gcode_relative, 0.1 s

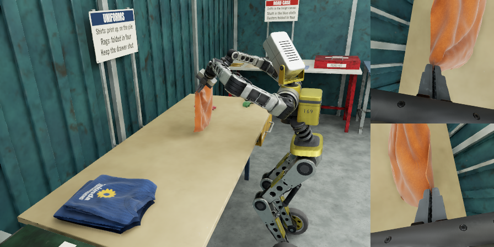R 551 -134 1148, 56 43 -71, 79 1 62, 3. L 548 115 1142, 60 -20 -78, -79 -1 -61, 3. Base. Camera -102 1711 1620, 40 -84 -37, -91 -41 -5

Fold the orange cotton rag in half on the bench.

T1 G91 G1 X0.7 Y0.1 Z-7.8 A0.2 B0.3 C0.0 S5.4
T2 G91 G1 X0.8 Y-0.2 Z-6.5 A0.3 B0.4 C0.3 S3.1
